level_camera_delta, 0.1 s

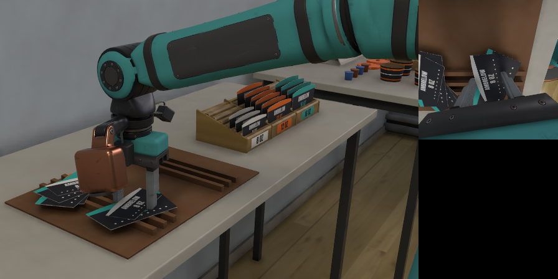R -120 404 801, 0 100 0, 93 0 -37, 55. Camera 430, 1 34 94, 100 -2 0

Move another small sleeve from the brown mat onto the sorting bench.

R500497500500500500492
